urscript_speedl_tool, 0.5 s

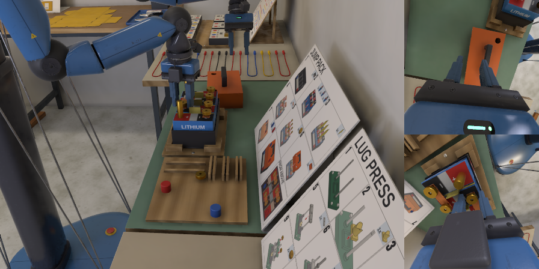R -73 454 955, 0 100 0, -94 0 33, 33. L 110 410 1247, -1 91 -41, -100 0 3, 40. Base. Camera 570, -2 51 86, 100 4 0

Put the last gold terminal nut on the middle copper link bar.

speedl(in_tool([0.081, -0.051, -0.103, 0.05, -0.03, -0.78]), a=5) # right
rq_move(156) # right
speedl(in_tool([0.000, 0.000, 0.000, 0.00, 0.00, 0.00]), a=5) # left
rq_move(145) # left
set_base([0.000, 0.000, 0.000])
